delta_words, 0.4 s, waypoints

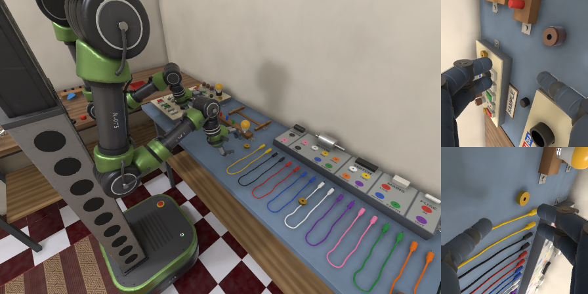R 58 551 660, 60 68 41, 38 -70 60, 49, tips 0 -33 146, 12 32 147, -12 32 147. L -111 515 941, 55 61 56, -45 79 -42, 49, tips 0 34 146, 12 -32 146, -12 -32 146. Base. Camera 1413, 0 65 76, 100 0 0

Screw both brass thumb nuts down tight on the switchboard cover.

R right 82 down 2 near 88 tipnear 38 ccw 20 tipright 11 open 1t500500500i500500500m500501500 L right 87 down 3 near 81 tipnear 39 ccw 25 tipright 7 open 1t500500500i500500500m500499500 B500500500
